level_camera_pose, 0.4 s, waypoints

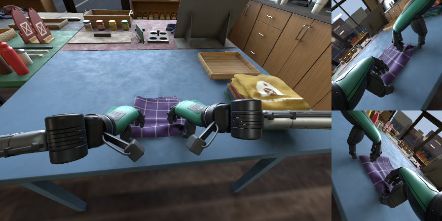R 50 354 276, -14 97 18, -60 -23 77, 46, tips 15 17 124, 21 77 125, 4 77 125, -13 77 122, -27 80 109. L -83 354 254, 8 98 20, -32 22 -92, 45, tips 14 -17 124, 21 -77 126, 4 -77 125, -13 -78 122, -27 -80 109. Base. Head -6 30. Camera 376, 2 71 70, 100 -3 0
R513588319486597518440477577046t500500500i500500500m500500500r500500500l500500500 L479589314508598520468522408045t500500500i500500500m500500500r500500500l500500500 B500500500 E500500

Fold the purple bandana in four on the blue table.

R512589319487597519440477577046 Lm500501500 E500499
